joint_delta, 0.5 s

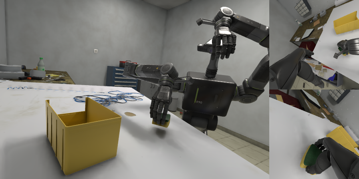R joints 127 58 -99 117 71 -76 64, 551 -237 65, 1 0 -100, 100 -5 1, 73, tips 16 1 124, 21 89 126, 4 89 125, -13 85 122, -28 85 109. L joints 157 6 -80 78 101 -104 75, 434 -58 350, 0 0 -100, -100 0 0, 96, tips 15 12 123, 21 -106 124, 4 -106 125, -13 -107 122, -28 -104 102. Torso joints 113. Camera 1165 -204 278, -95 -27 -17, -29 95 11

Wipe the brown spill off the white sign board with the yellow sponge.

R514754526632518473395485t499507500i500497500m500498500r500497500 L500501500500500500499500
